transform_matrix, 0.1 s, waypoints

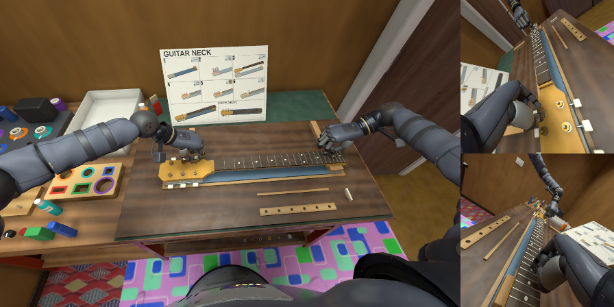R 469 -395 931, -6 34 -94, 9 94 33, 0, tips 21 44 80, 19 40 121, 6 43 75, -10 40 66, -22 39 60. L 524 51 922, 0 1 -100, -17 98 1, 0, tips 16 -36 124, 16 -59 124, 6 -44 64, -10 -41 57, -22 -41 52. Base. Head -9 54. Camera 121 -10 1492, 58 -9 -81, -16 -99 0
right matrix: -0.994 0.087 -0.065 0.469 0.060 0.940 0.336 -0.395 0.090 0.330 -0.940 0.931; gripper: 0.000; thumb: 0.021 0.044 0.080; index: 0.019 0.040 0.121; middle: 0.006 0.043 0.075; ring: -0.010 0.040 0.066; little: -0.022 0.039 0.060
left matrix: -0.985 -0.175 0.004 0.524 -0.175 0.985 0.007 0.051 -0.005 0.006 -1.000 0.922; gripper: 0.000; thumb: 0.016 -0.036 0.124; index: 0.016 -0.059 0.124; middle: 0.006 -0.044 0.064; ring: -0.010 -0.041 0.057; little: -0.022 -0.041 0.052
base: 0.000 0.000 0.000
head: -0.157 0.943

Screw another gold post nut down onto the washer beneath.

right matrix: -0.994 0.088 -0.068 0.469 0.061 0.940 0.335 -0.397 0.093 0.329 -0.940 0.927; index: 0.019 0.038 0.120; middle: 0.006 0.044 0.075; ring: -0.010 0.040 0.067; little: -0.023 0.038 0.061
left matrix: -1.000 0.025 0.003 0.523 0.025 1.000 0.005 0.050 -0.003 0.005 -1.000 0.922; thumb: 0.016 -0.045 0.120; index: 0.018 -0.049 0.121; middle: 0.006 -0.045 0.063; little: -0.021 -0.041 0.052
base: 0.000 0.000 0.001
head: -0.144 0.943
